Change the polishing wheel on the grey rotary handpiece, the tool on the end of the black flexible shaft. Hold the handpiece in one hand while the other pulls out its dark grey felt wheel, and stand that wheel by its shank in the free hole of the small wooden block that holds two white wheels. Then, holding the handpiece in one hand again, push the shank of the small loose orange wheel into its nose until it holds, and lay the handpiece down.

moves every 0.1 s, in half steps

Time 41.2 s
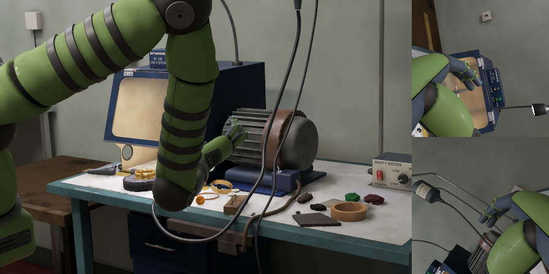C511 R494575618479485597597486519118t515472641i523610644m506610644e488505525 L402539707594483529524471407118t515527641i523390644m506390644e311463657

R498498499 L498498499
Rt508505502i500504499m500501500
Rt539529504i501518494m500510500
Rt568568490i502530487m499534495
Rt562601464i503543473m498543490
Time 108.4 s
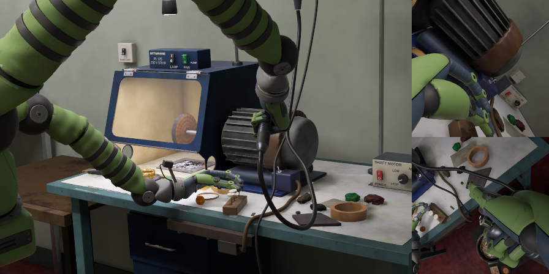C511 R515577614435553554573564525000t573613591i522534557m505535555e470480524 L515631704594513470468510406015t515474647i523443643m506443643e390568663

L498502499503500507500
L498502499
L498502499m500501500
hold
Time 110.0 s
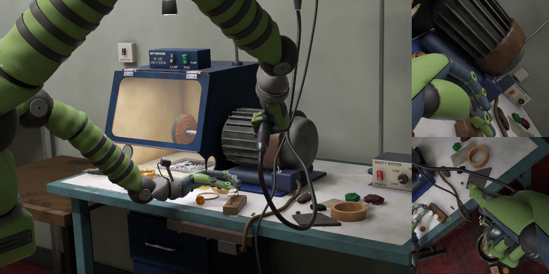C511 R515577614435553554573564525000t573613591i522534557m505535555e470481524 L512632704594517470468511406021t515477647i523441644m506440644e389564664

L479492505e501484503
L479484505m500501500
L479476505i500501501
L482466505
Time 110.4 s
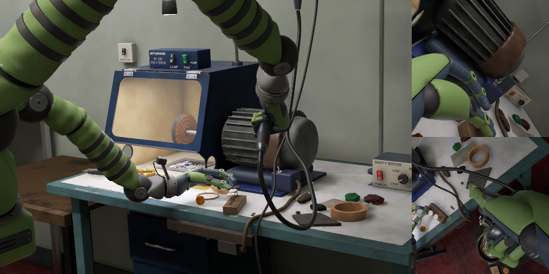C511 R515577614435553554573564525000t573613591i522534557m505535555e470480524 L509630705594517470468511406022t515477647i523440644m506440644e389560665

L485464504
L492470502
L493482500
hold
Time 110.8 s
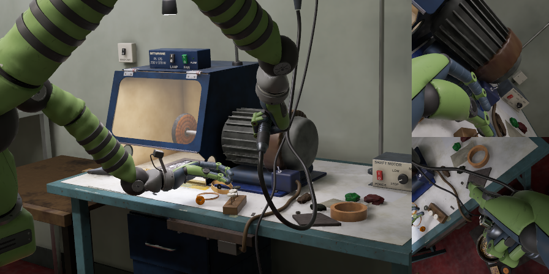C511 R515577614435553554573564525000t573613591i522534557m505535555e470480524 L508626706594517470468511406021t515477647i523441644m506440644e389555666

hold
hold
hold
L492492502509508511500t500506500i500495500m500495500
L486486503520514521500t500509500i500492500m500492500
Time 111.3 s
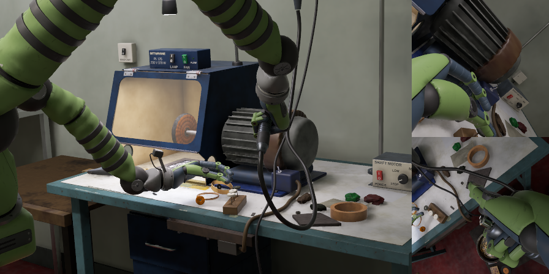C511 R515577614435553554573564525000t573613591i522534557m505535555e470480524 L507626706593518469467511406024t515478647i523440644m506439644e389554666

L481480504527522528500
L478478504529524532500
L478480504531524533500
L478480504531524533500
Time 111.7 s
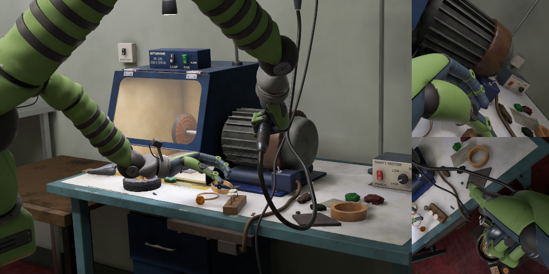C511 R515577614435553554573564525000t573613591i522534557m505535555e470480524 L505624706586535463456517412038t515486647i523433644m506433644e389544667

L478480504531524533500e504452488
L479480502531524533500
L479484502531524533500
L480484501531524533500
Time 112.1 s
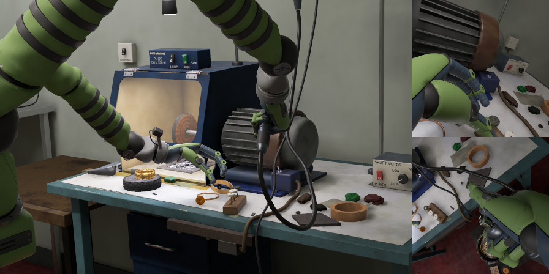C511 R515577614435553554573564525000t573613591i522534557m505535555e470481524 L501623706573556461441522422038t515486647i523433644m506433644e389536665

L480488501531526533500
L482490502531526533500
L483496500531526533500
L483498500531524533500
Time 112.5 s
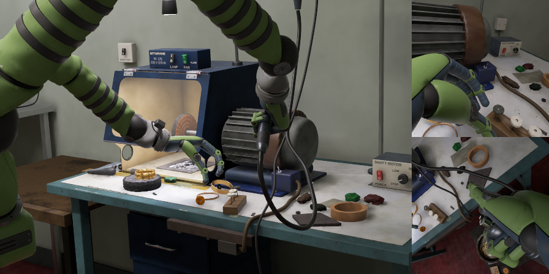C511 R515577614435553554573564525000t573613591i522534557m505535555e470481524 L497623707553576463425521437038t515486647i523433644m506433644e389532662

L483502500531524533500
L484504499531524533500
L484510499531524533500
L485512497531524533500
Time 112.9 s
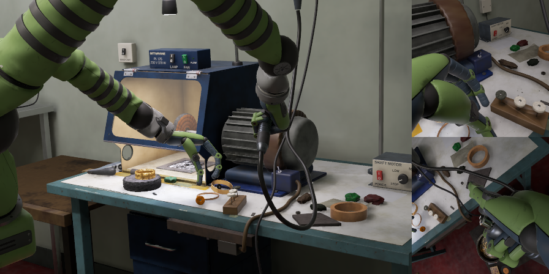C511 R515577614435553554573564525000t573613591i522534557m505535555e470481524 L494624707533590471415516451038t515486647i523433644m506433644e392531658

L483516496531524533500
L483516496531524533500
L483518496531524533500
L485518497529524532500
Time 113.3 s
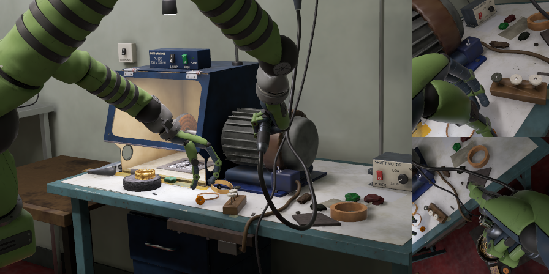C511 R515577614435553554573564525000t573613591i522534557m505535555e470481524 L491627707516597482407508463038t515486647i523433644m506433644e396534651

L488514496521518522500
hold
hold
L498496499502500501500
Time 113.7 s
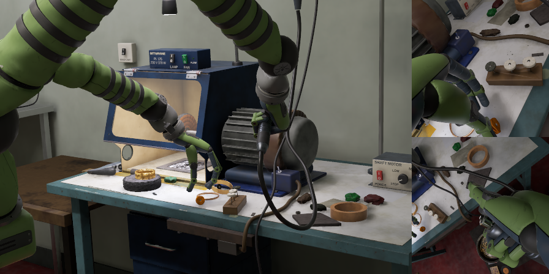C511 R515577614435553554573564525000t573613591i522534557m505535555e470481524 L488630708503600492404500472038t515486647i523433644m506433644e398537648

L498496499
hold
hold
L497514498
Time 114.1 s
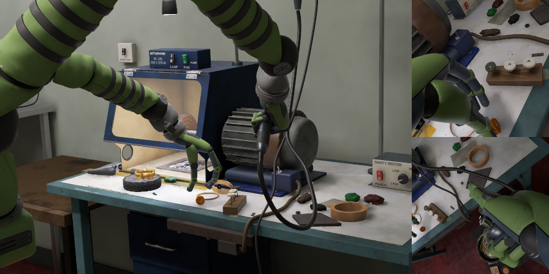C511 R515577614435553554573564525000t573613591i522534557m505535555e470481524 L489630708502600493404500472038t515486647i523433644m506433644e398537648

L498530496
L498540496
L498540496
L498534496
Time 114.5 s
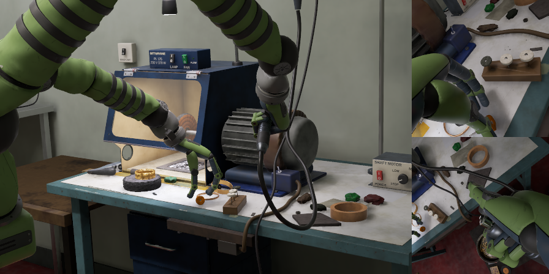C511 R515577614435553554573564525000t573613591i522534557m505535555e470481524 L489635707502600493404500472038t515486647i523433644m506433644e398541649

L498528496
L497518498
hold
hold
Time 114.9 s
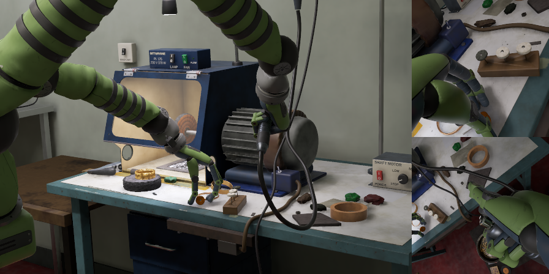C511 R515577614435553554573564525000t573613591i522534557m505535555e470481524 L489639707502600493404500472038t515486647i523433644m506433644e398543649

hold
Lt500498500i500504500m500503500
Lt500495500i500506500m500505500
Li500506500m500505500
Lt500495500i500506499m500505500
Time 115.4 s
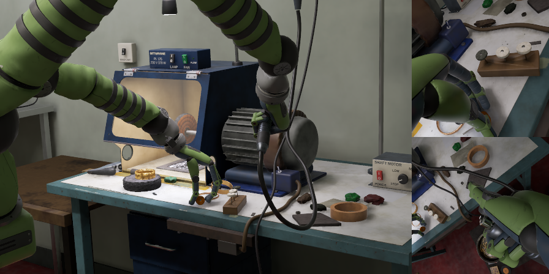C511 R515577614435553554573564525000t573613591i522534557m505535555e470481524 L489639707502600493404500472031t515483647i523438644m506436644e398543649

Lt500495500i500506500m500505500
Lt500495500i500506500m500505500
Lt499500500i500505500m500502500
Li500506500m500500499
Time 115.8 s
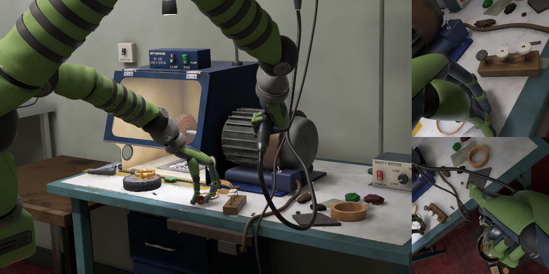C511 R515577614435553554573564525000t573613591i522534557m505535555e470481524 L489639707502600493404500472020t515479647i523445644m506441644e398543649

Lt500501500i500506499
Li500506500
Li500506500
Lt500499500i500501500
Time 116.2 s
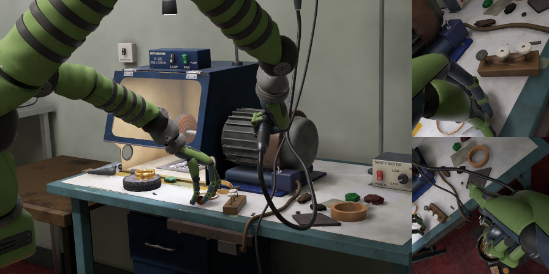C511 R515577614435553554573564525000t573613591i522534557m505535555e470481524 L489639707502600493404500472019t515480647i523452644m506440643e398543649

Lt500495500i499501498
Lt500491500i499502497m500502499
Lt500490501i499504498m500503499
Lt500493501m500504499
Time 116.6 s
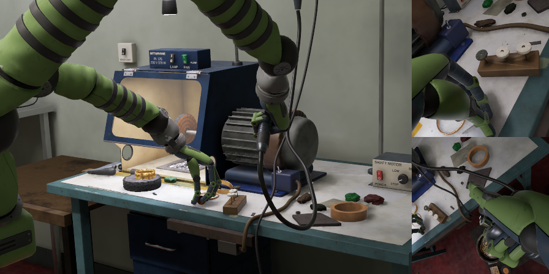C511 R515577614435553554573564525000t573613591i522534557m505535555e470481524 L489639707502600493404500472013t515475647i523455642m506440644e398543649

Lt500493500i499503499m500507498
hold
Li500502500
Lt500493500
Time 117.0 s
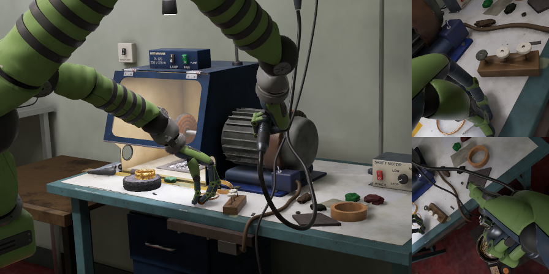C511 R515577614435553554573564525000t573613591i522534557m505535555e470481524 L489639707502600493404500472011t515475647i522456642m506441644e398543649

Lt500494500i500501500
Lt500496500i500499500
hold
L498492499t500497500i500499501m500504499
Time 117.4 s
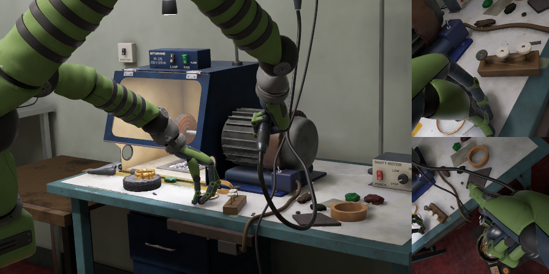C511 R515577614435553554573564525000t573613591i522534557m505535555e470481524 L489639707502600493404500472011t515475647i523456642m506442644e398543649

L498478499i500499501
L496460499t500498500
L492440502
L486428503
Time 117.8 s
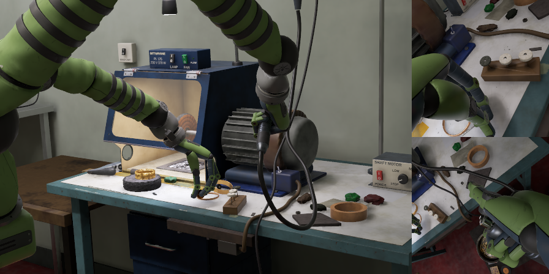C511 R515577614435553554573564525000t573613591i522534557m505535555e470481524 L488633707502600493404500472011t515475647i522456643m506442644e398540648

L485418504t500498500
L486430503
L489454502
Lt500498500i500499501
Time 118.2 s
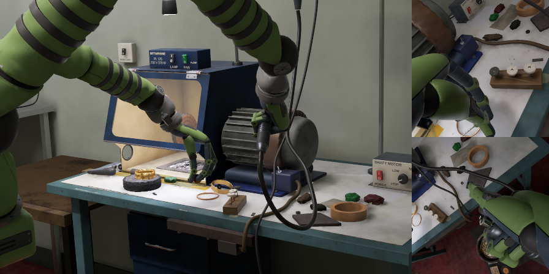C511 R515577614435553554573564525000t573613591i522534557m505535555e470481524 L487623708502600493404500472012t515475647i522456643m506442644e397531646

L496492499
hold
hold
R466500525499498502500 L488486511495490489500
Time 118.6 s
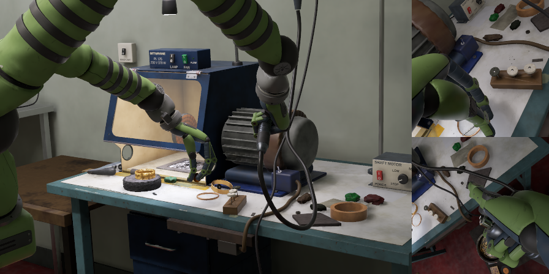C511 R515577614435553554573564525000t573613591i522534557m505535555e470481524 L487623708502600493404500472012t515476647i522455644m506442644e397531646

R436504551497496505500e506498516 L475476522492480480500
R409506576496494509500e505498528 L464468534489472470500
R399506583496494509500 L462468534487468469500
R398506585496494509500 L461470532487466469500e462438534
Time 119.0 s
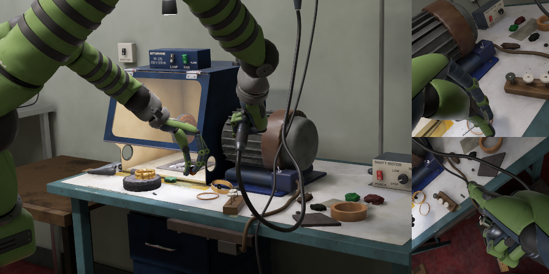C511 R504578623431551552569567527000t573613591i522534557m505535555e470480527 L484619712516598489409510460012t515476647i522455644m506442644e393522650

R396506584496494509500 L461472532486464471500e464446531
R398506585496492509500 L463472528486464471500
R396508584495492511500 L462474530487462474500
R398508585495492511500 L463476528485462475500
